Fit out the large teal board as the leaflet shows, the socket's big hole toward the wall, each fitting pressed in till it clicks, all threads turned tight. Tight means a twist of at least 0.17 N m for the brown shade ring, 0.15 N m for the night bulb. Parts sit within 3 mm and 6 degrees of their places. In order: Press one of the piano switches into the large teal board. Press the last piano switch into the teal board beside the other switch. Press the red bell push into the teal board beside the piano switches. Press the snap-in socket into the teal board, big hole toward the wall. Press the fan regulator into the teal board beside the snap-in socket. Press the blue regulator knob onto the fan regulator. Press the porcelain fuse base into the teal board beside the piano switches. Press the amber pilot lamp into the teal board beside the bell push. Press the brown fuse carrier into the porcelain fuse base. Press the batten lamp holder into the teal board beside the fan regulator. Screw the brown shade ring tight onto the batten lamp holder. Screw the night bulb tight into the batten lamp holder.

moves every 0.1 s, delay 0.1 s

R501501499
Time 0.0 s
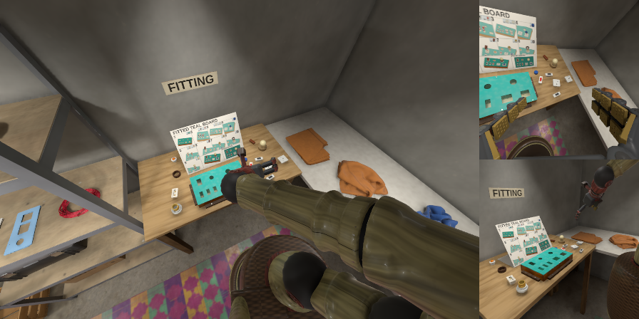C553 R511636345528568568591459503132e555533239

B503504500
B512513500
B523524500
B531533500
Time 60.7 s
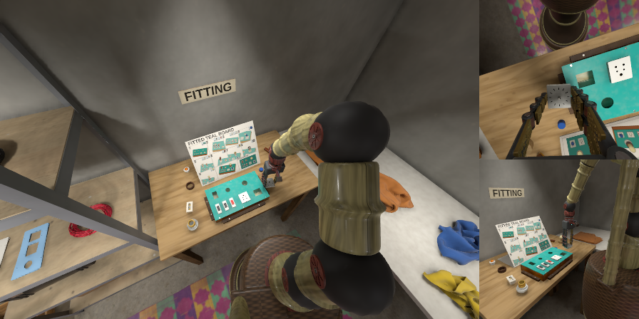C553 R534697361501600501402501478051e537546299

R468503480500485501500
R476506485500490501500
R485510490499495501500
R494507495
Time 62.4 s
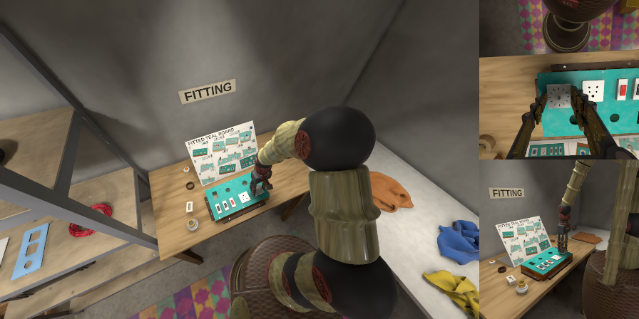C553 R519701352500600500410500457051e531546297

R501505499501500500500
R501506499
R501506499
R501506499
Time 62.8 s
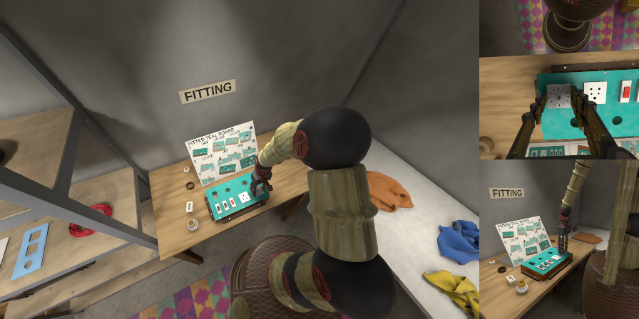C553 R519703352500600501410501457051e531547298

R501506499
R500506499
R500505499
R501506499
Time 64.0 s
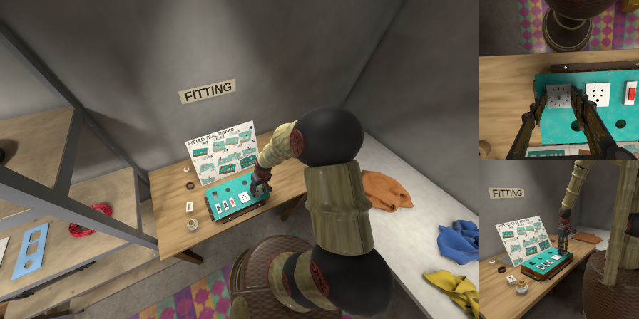C553 R519706352500600501410500457051e530549300

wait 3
R500500499500500500511
R501500498
hold
hold
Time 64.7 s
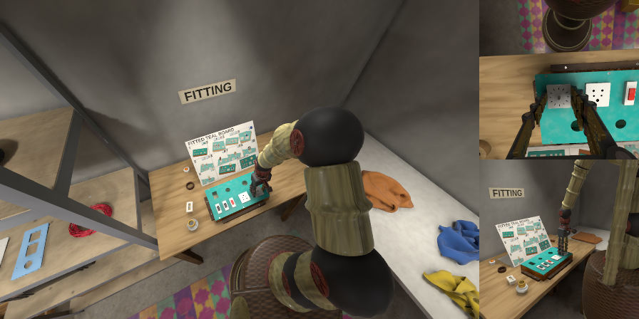C553 R519706352500600501410500457051e531549300

hold
hold
hold
hold
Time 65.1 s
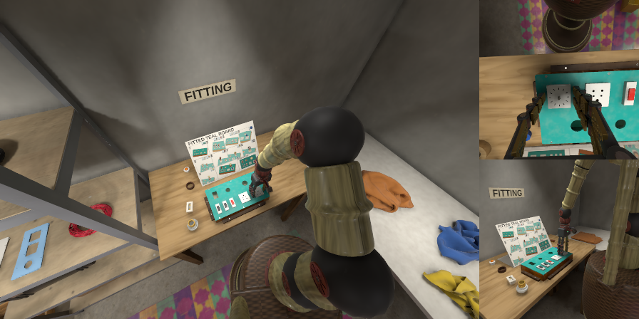C553 R519706352500600501410500457062e531548300

R500500499
R500491499
R501482500
R502479505501502500500
R503483512502504500500
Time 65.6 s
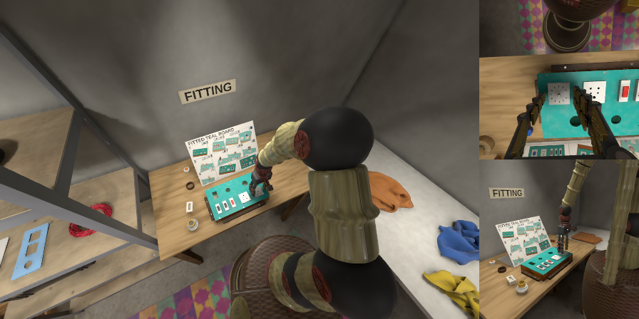C553 R520701352500600501410500457063e531546297

R504489517505508501500
R505495518508512502500
R506498516510514503500
R505499515511514504500
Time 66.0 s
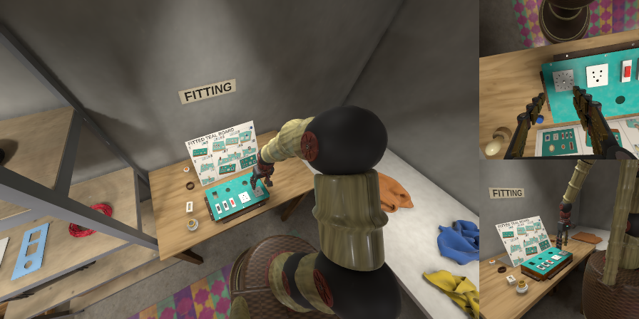C553 R521696360499600510404502471062e533544294

R504500515510514504500
R504500515510514504500
R504500513510514504500
R504500512510514505500
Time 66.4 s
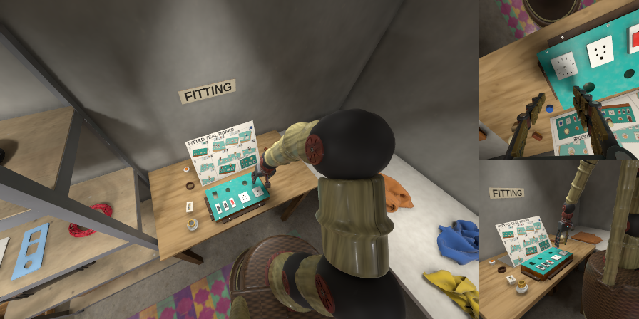C553 R522696367496597525400498492062e534544292

R504500512509514505500
R504501512509514506500
R504501513509513506500
R505500513509513506500e501502504
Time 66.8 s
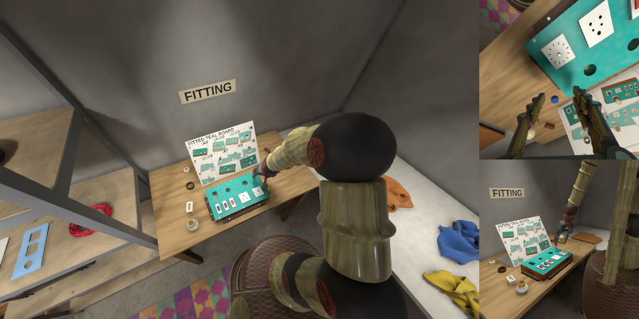C553 R524696372494592539401489512063e535545291

R504501512509513507500
R504501512509514508500
R504502512508514508500
R505501513507513509500
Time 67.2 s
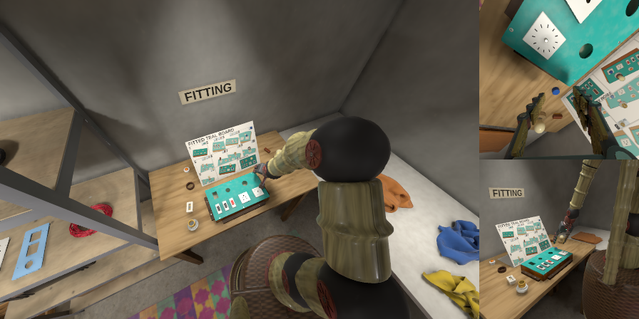C553 R525697378494586551408476530063e536548293

R505502514507513509500
R504503514506514509500
R504504516503514509500
R505506517500514510500
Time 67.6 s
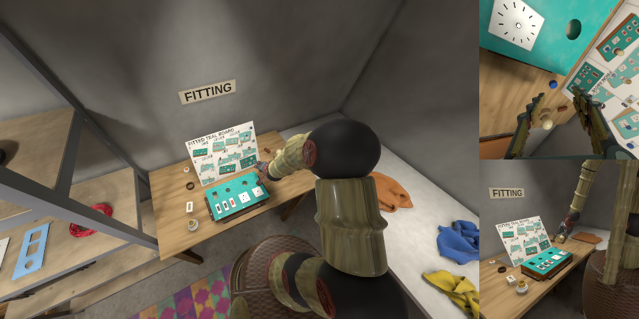C553 R526698385494580560420461545063e536551295

R506508517499514509500
R506509517500513508500
R504506511500508505500
hold
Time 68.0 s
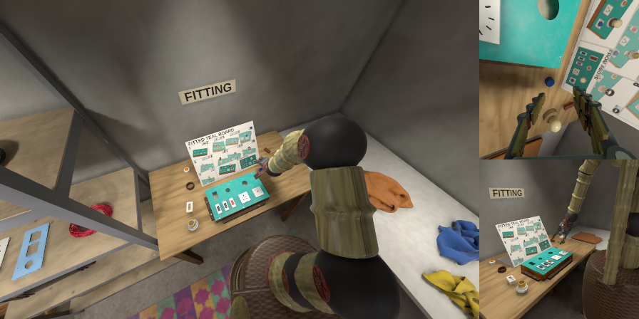C553 R528701393495580560436452559063e536555302

hold
hold
R499506503494500500484
R499511507487500500500
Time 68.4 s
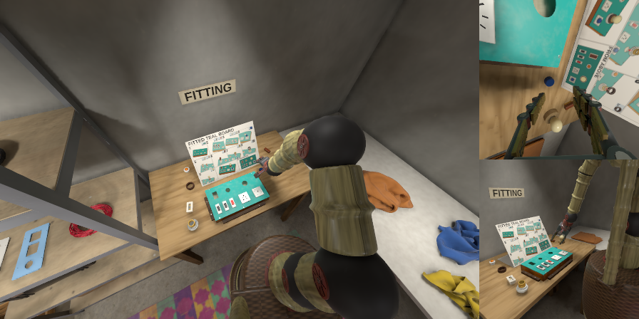C553 R529701393495581559436452561063e536555303

R500512508483500499500
R500511506483500499500
R499510504483500499500
R500511503483500499500
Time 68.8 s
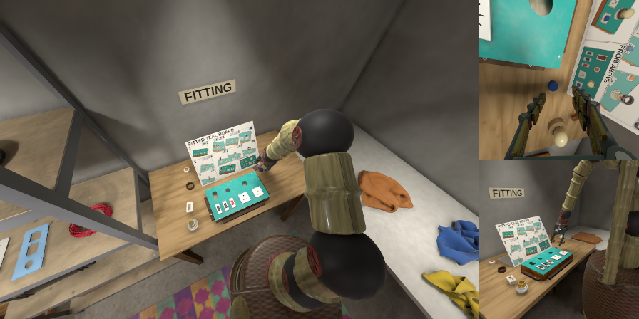C553 R528706396497593537436469570056e536557310

R500511502483500499500
R500512502483500499500
R500513501483500499500
R501516499485500499500
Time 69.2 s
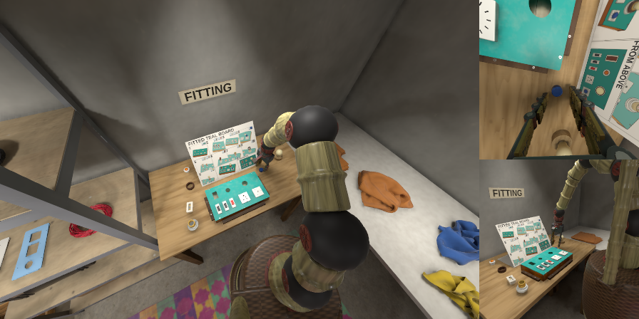C553 R528711398499599512435490576047e535563321

R501518499491500499500
R501517499497500500500
R500510499
hold
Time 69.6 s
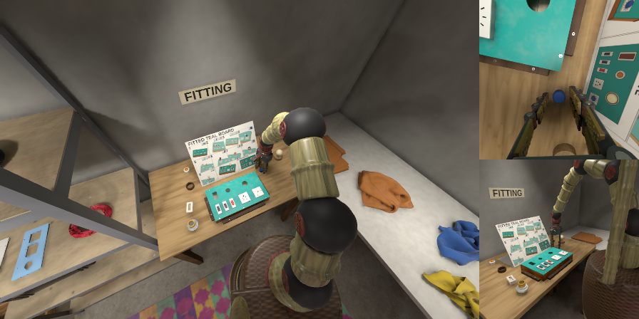C553 R528718397500600500435500576047e534570329

R500500499
hold
R501501499500500500469
hold
hold
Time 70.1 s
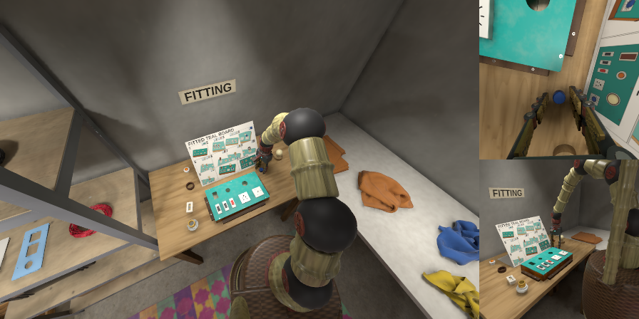C553 R528718397500600500435500576047e534571330

hold
hold
hold
hold
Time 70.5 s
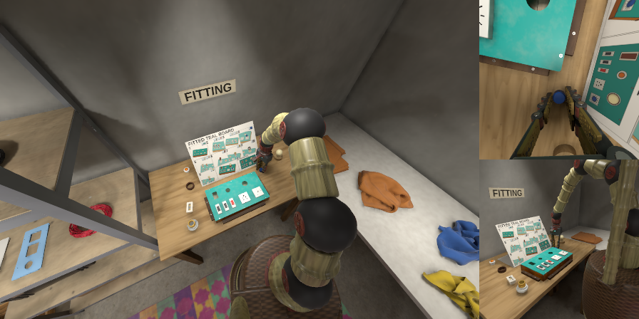C553 R528718397500600500435500576027e534571330

hold
hold
hold
R500499499
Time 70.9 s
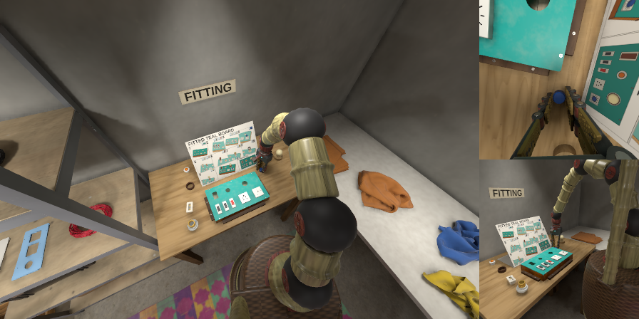C553 R528718397500600500435500576026e534571330

R500489498500499500500
R500478497
R499466494500497500500
R498461488500495500500
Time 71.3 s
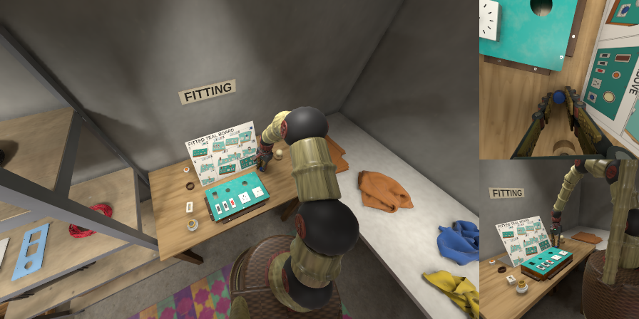C553 R528713397500600501435500576026e534568327

R495464476500494500500
R492472462499493500500
R490483453499492500500
R490492449499492500500
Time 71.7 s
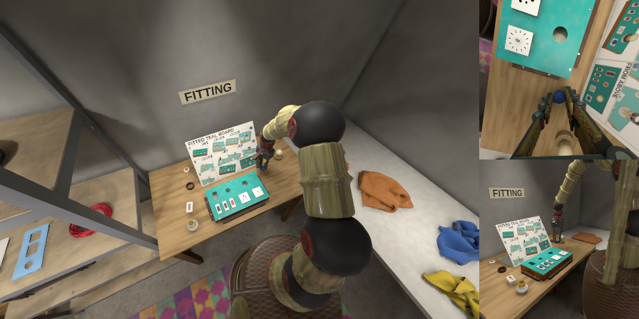C553 R526698387500600501428499570026e534555314

R490499447499492500500
R490501449499493500500e497484472
R490501453499494500500
R492502460499495501500
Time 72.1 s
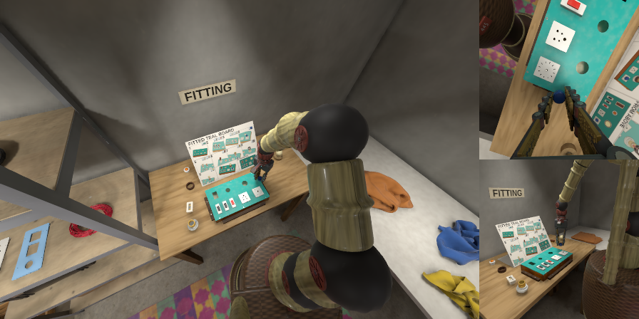C553 R522697365501600501421500561026e532548300

R495507471499497501500
R498511484
R499509493
hold
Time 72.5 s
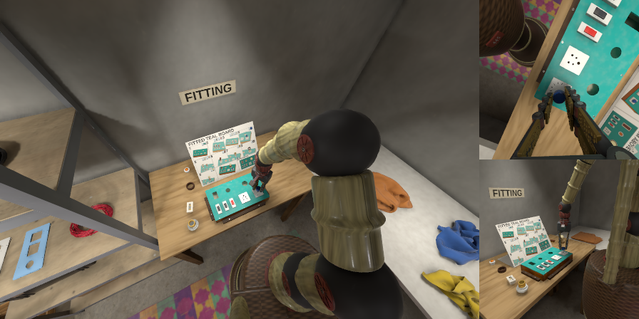C553 R519699353500600501418500557026e532546295

R501500499
hold
hold
R501503499
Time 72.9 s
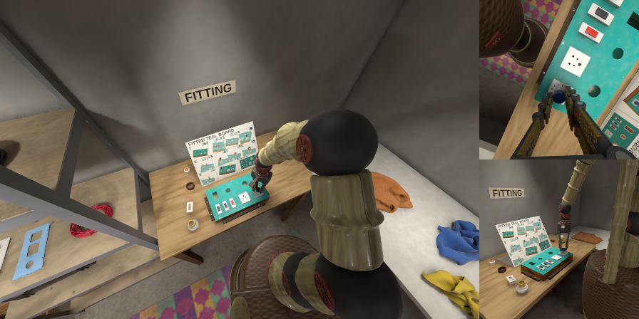C553 R519700352500600500418500557026e532546295

R501505499
R501506499
R501505499
R501506499
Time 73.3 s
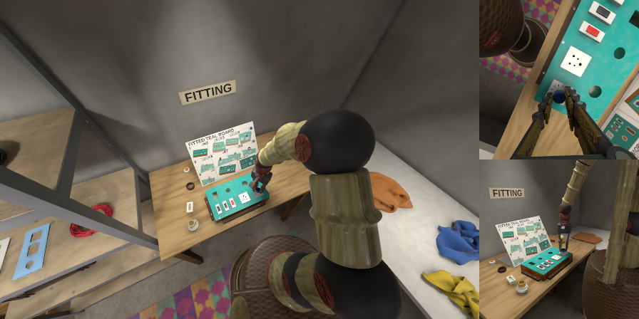C553 R519702352500600500418500557026e531547296

R501506499
R501506499
R501506499
R501506499
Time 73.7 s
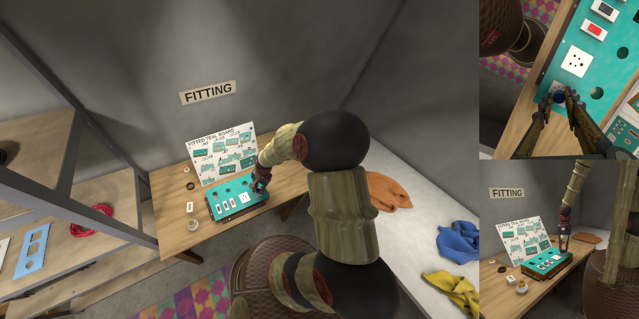C553 R519704352500600500418500557026e531548298

R501506499
R501508499
R501510499
R501513499
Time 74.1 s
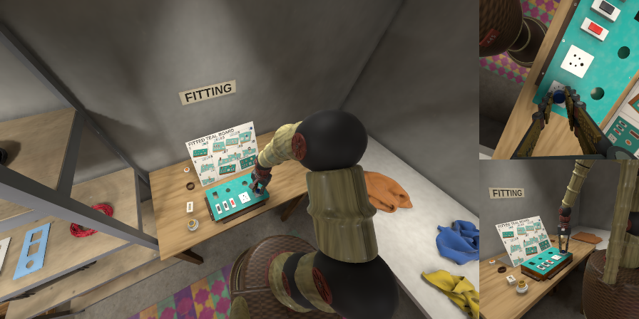C553 R519705353500600500418500557026e531549299

R501514499
R501501500
hold
hold
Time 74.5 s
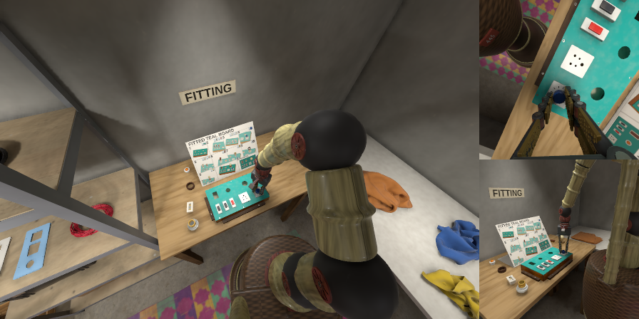C553 R519705353500600500418500557026e531549299

hold
hold
R501501499
R501501499500500500515
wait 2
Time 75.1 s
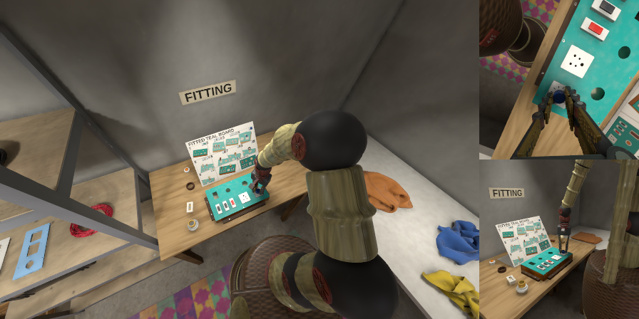C553 R519705352500600500418500557026e531549298

hold
hold
hold
hold
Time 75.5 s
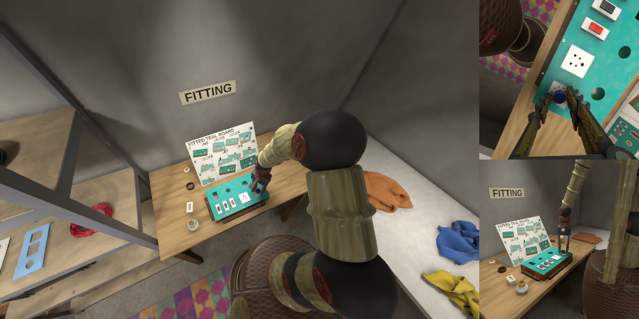C553 R519705352500600500418500557040e531549298

hold
R501499499
R501492499
R499484498
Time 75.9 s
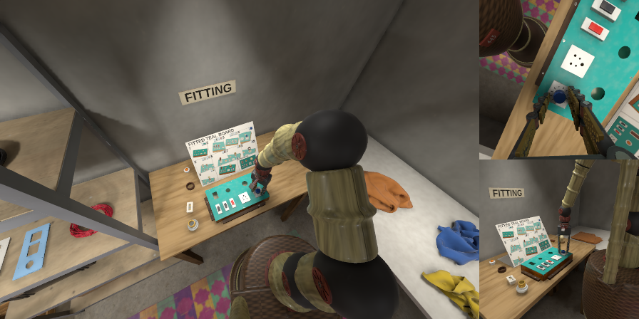C553 R520704352500600500418500557041e531549298

R493481497501499500500
R484484496501498500500
R470490493504496501500
R459495491507493503500
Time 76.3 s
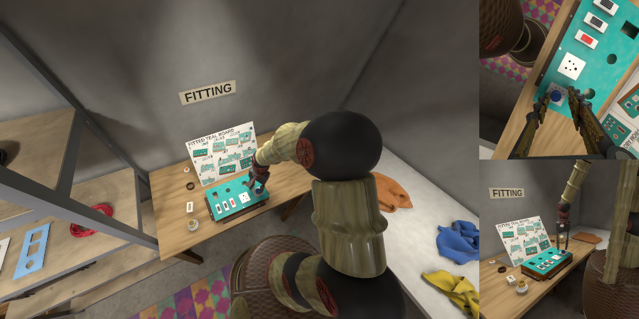C553 R514697351500600502417499555041e531545292

R452498488509490504500
R450499488510488505500
R450500488511487506500
R452500489511487507500
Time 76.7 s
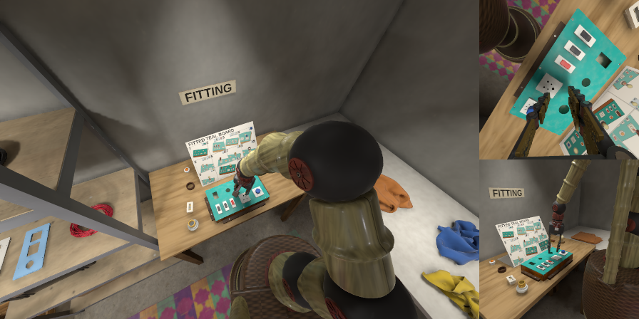C553 R494696347493599515410488541041e526543284

R454501490511487507500
R454501490511487508500
R454500489511486508500
R454501488511486508500
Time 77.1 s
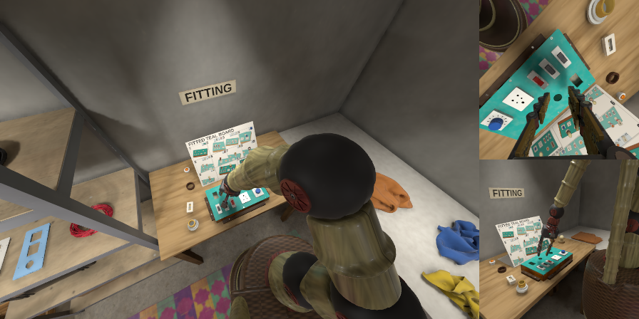C553 R474696342479594528406473520041e521544279

R451502488510487508500e485505497
R448503486510487508500e481507500
R446505485510486507500e477509502
R448508485508487507500
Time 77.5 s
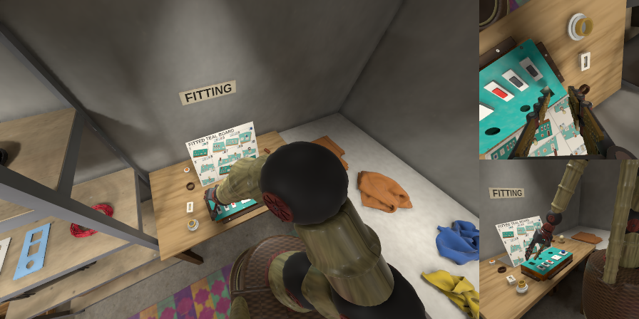C553 R453697338464586536407462496041e515547278

R451509487506488506500
R455511488504489504500
R463510491502492502500
R473508493500494501500
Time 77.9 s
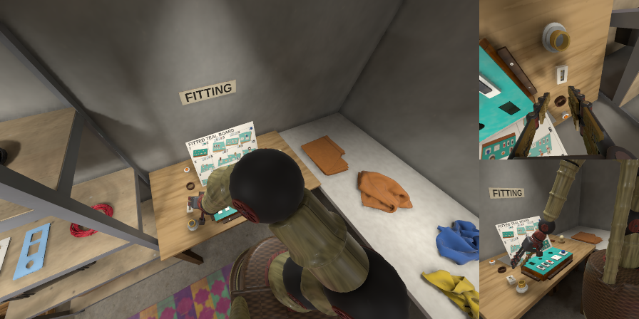C553 R433700333453581536412458478041e504552280

R485504495
hold
hold
hold
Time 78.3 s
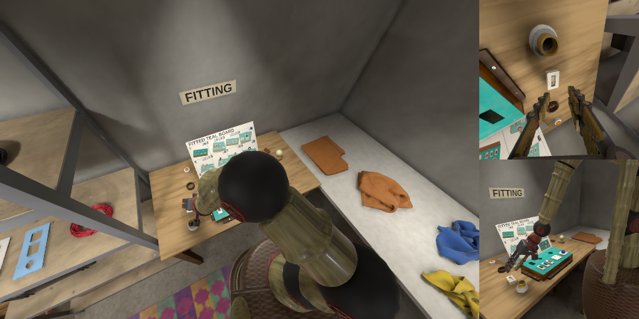C553 R427702331451580534413458475041e500555281

R497505500496500495512
R494509501492500489500
R492509501490500487500
R494508500490500487500
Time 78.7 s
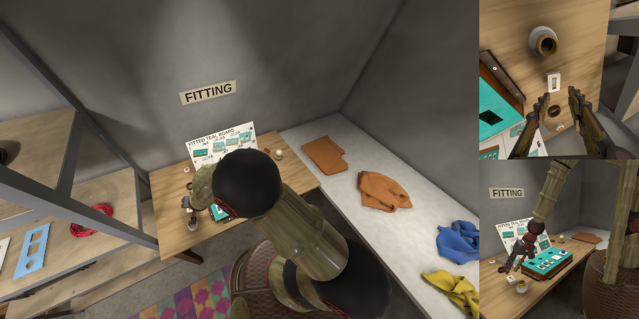C553 R425704332460587528409465478041e497555282

R496508500490500487500
R497508500491500487500
R498509499491500487500
R499509499490500487500
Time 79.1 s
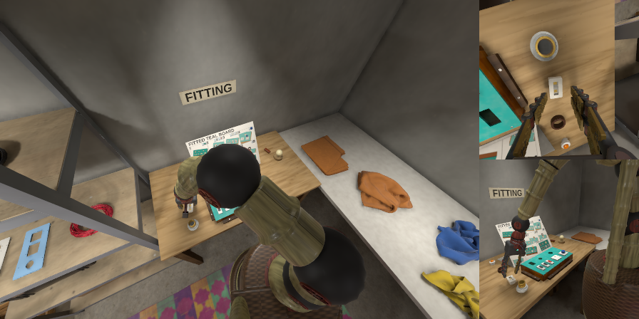C553 R423708332479597515403482482053e490558287

R500511499490500487500
R501512499491500488500
R501515498495500491500
R501515499498500496500
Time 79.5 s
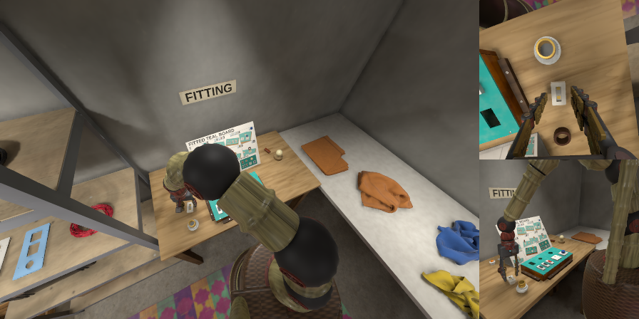C553 R423713332498600501401498484053e481564293

R501510499
hold
hold
hold
R501500499500500500469
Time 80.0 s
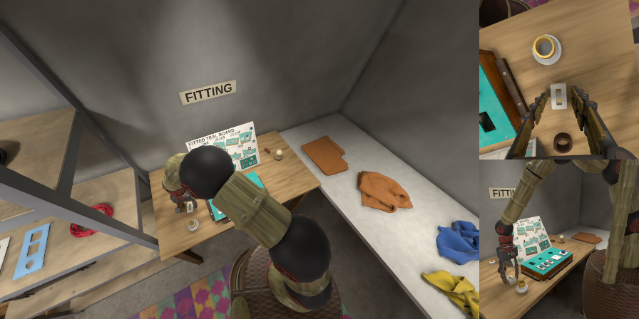C553 R423716332500600501401500484053e478568295

hold
hold
hold
hold
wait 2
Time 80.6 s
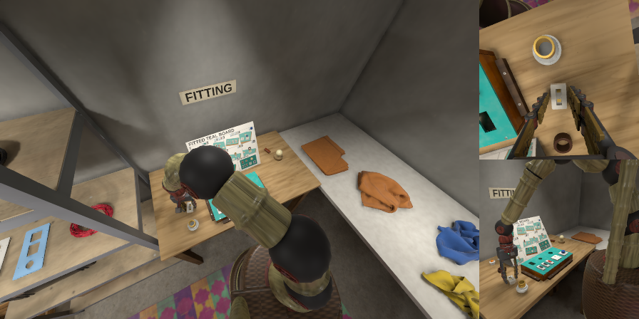C553 R423716332500600500401500484040e478568295

hold
hold
hold
hold
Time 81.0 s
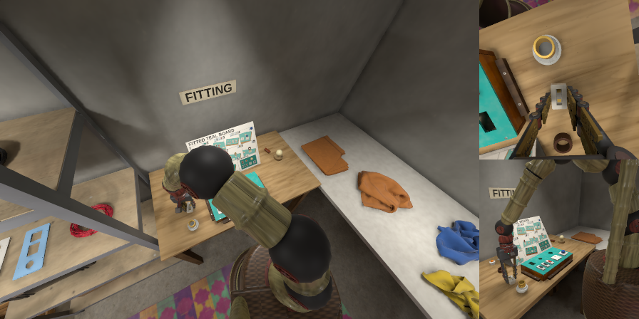C553 R423716332500600500401500484033e478568295

hold
R502499499
R503490500
R505480501500499500500
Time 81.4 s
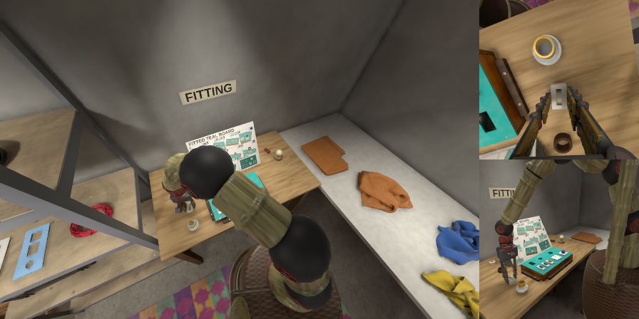C553 R423716332500600500401500484033e478567295

R513472505500496500500
R523470509500493500500
R534473513500491500500
R541479516500490500500
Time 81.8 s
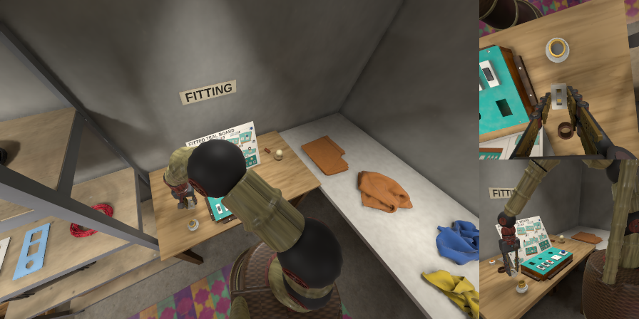C553 R429705334500600501402500478033e486560293

R545488518500490499500
R546495519500490499500
R543501517500491499500
R537503514501493499500
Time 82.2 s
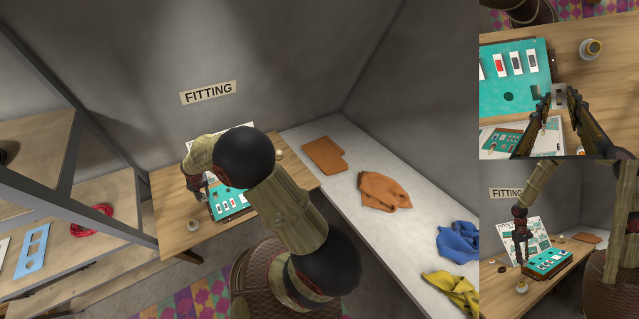C553 R447699342499600500407499464033e497554294

R526507509501496499500
R516509505
R508507502
R503503500
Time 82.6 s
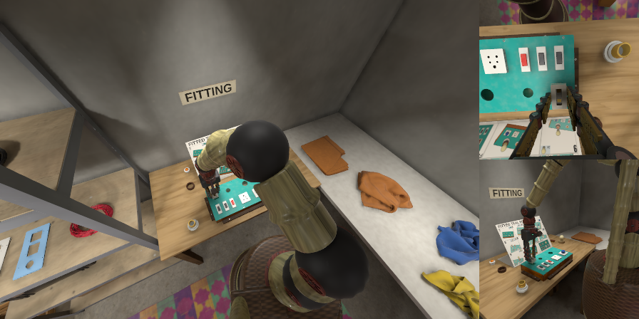C553 R458701347500600500409500458033e502553297

hold
hold
R501501499
R501503499500499500500
R501505499
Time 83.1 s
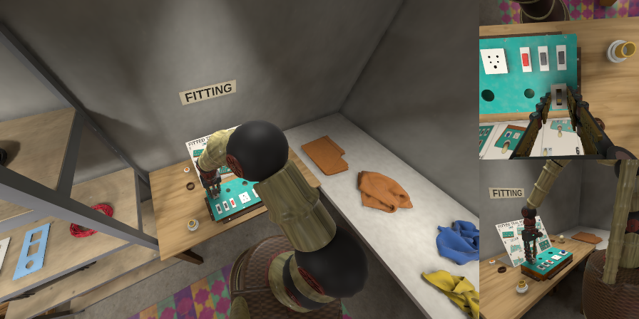C553 R459702347500600501409500458033e502554297

R501505499
R501505499
R501505499
R501506499
